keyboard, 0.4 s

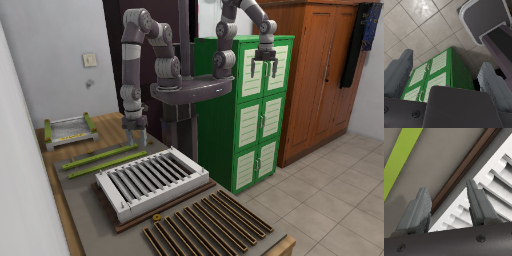R -247 460 921, 1 100 0, 99 -1 -16, 50. L 355 238 1214, 0 100 0, -99 0 16, 94. Base. Camera 592, -1 39 92, 100 2 0

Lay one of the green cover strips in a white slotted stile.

R> a84 r13 w37 e19
